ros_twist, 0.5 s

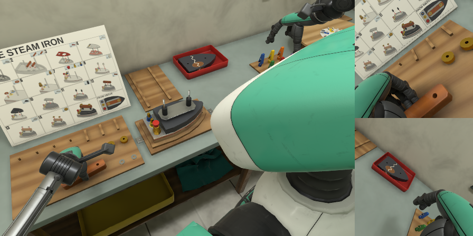R 381 -419 242, 1 0 -100, 98 -20 1, 96, tips 15 -12 123, 24 106 124, 6 106 125, -10 40 66, -21 40 59. L 525 248 28, 1 1 -100, -99 15 -1, 22, tips 16 -29 124, 21 -66 126, 4 -65 125, -13 -64 122, -27 -62 109. Base. Camera 73 240 655, 53 -40 -75, -63 -78 -2

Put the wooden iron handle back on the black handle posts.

right_twist: {linear: {x: 0.000, y: 0.000, z: 0.000}, angular: {x: 0.00, y: 0.00, z: 0.00}}
right_gripper: {position: 0.096}
right_thumb: {thumb_x: 0.000, thumb_y: 0.000, thumb_z: 0.000}
right_index: {index_x: 0.000, index_y: 0.000, index_z: 0.000}
right_middle: {middle_x: 0.000, middle_y: 0.000, middle_z: 0.000}
right_ring: {ring_x: 0.000, ring_y: 0.000, ring_z: 0.000}
right_little: {little_x: 0.000, little_y: 0.000, little_z: 0.000}
left_twist: {linear: {x: 0.000, y: -0.001, z: 0.035}, angular: {x: 0.00, y: 0.00, z: 0.00}}
left_gripper: {position: 0.007}
left_thumb: {thumb_x: -0.001, thumb_y: 0.001, thumb_z: 0.002}
left_index: {index_x: 0.000, index_y: 0.002, index_z: -0.001}
left_middle: {middle_x: -0.001, middle_y: 0.003, middle_z: 0.001}
left_ring: {ring_x: 0.000, ring_y: 0.000, ring_z: -0.002}
left_little: {little_x: 0.000, little_y: 0.002, little_z: 0.000}
cmd_vel: {linear: {x: 0.000, y: 0.000}, angular: {z: 0.000}}
